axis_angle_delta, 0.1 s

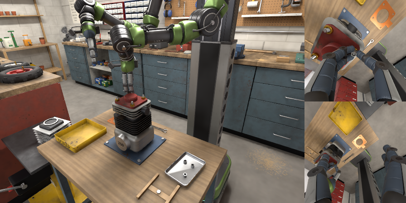R 535 -335 385, 0 0 -100, -59 -81 0, 126, tips 0 -75 146, 12 74 147, -12 74 147. L 508 -139 254, 1 1 -100, -84 -55 -1, 3, tips 0 10 145, 12 -10 147, -12 -10 147. Base. Camera 1027 395 549, -71 -56 -44, -61 79 -4

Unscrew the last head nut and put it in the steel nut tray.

right position: 0.0 0.0 0.0; rotation: -0.14 -0.98 -0.12 0.1; index: 0.0 0.0 0.0; middle: 0.0 0.0 0.0
left position: 0.0 -0.1 0.1; rotation: -0.02 0.01 1.00 34.5; gripper: 0.0; thumb: 0.0 -1.2 -0.6; index: 0.0 1.2 -0.5; middle: 0.0 1.0 -0.5
base: 0.0 0.0 0.0
